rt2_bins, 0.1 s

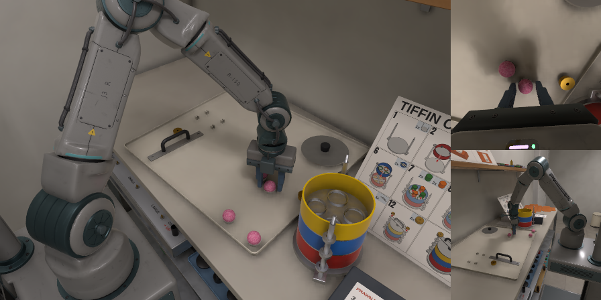R 500 -47 30, 0 0 -100, 54 -84 0, 41. Base. Camera 55 -482 668, 45 62 -64, 79 -62 -5

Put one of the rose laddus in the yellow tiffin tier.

0 128 128 128 128 128 128 160 128 128 128
